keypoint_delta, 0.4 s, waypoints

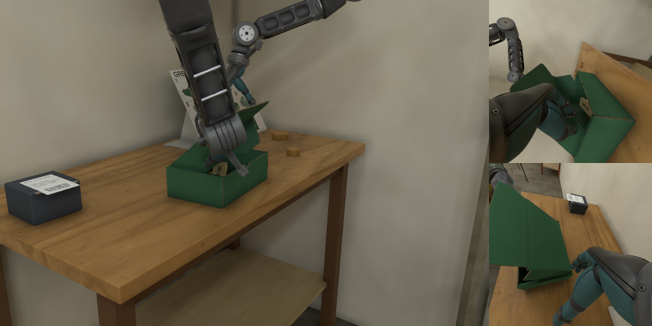R -15 246 1280, 36 93 -3, -87 32 -37, 90, tips 15 -6 125, 21 99 125, 4 99 125, -13 100 122. L -75 309 1012, -51 67 53, -51 26 -82, 0, tips 14 -36 124, 24 -48 124, 4 -51 125, -12 -54 121. Base. Camera 419, 0 30 96, 100 -1 0

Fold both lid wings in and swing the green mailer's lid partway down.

R397545443549435478575495550t500500500i500500500m500500500r500499500 L499500500501501501502501501t502484494i496509495m500504498r500502499 B500500500
